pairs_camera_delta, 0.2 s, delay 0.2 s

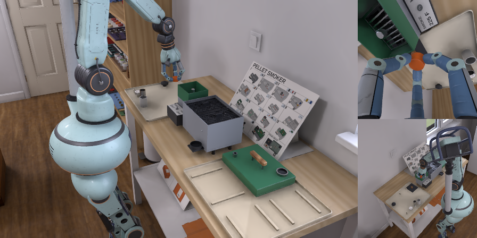R -17 -195 1487, 19 80 57, -80 -21 56, 22, tips 0 -20 146, 16 10 146, -16 9 146. Base. Camera 786, -1 -87 -50

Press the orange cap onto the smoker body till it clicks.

position x=+0 y=+73 z=-42 rotation rx=-0.8 ry=+0.1 rz=+0.2 grip=-15 thumb thumb_x=+0 thumb_y=+20 thumb_z=-10 index index_x=-23 index_y=-15 index_z=-15 middle middle_x=+23 middle_y=-14 middle_z=-15
